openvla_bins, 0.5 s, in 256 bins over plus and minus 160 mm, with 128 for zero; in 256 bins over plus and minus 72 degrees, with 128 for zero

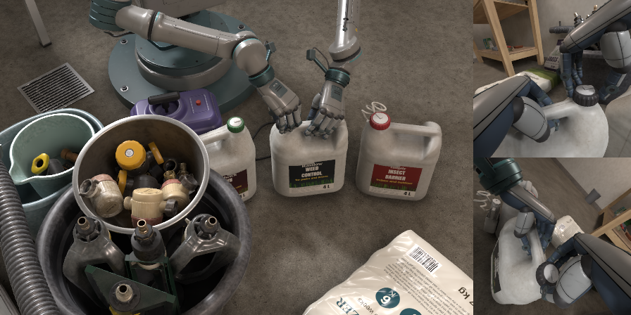R 125 -94 1532, 5 63 77, 79 45 -41, 35, tips 11 20 122, 22 70 123, 4 70 123, -12 63 119, -28 65 108. L 186 -77 1560, -51 71 49, -11 -62 78, 9, tips 10 -37 121, 17 -64 123, 4 -56 122, -12 -54 118, -27 -74 108. Camera 1410, -5 -64 -77

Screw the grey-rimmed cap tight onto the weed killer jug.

128 129 127 130 158 165 50 130 134 125 128 125 126 129 127 127 128 128 128 128 128 128 128 128 128 128 128 128 0 128 128 128 128 128 128 128 128 128 128 128 128 128 128 128
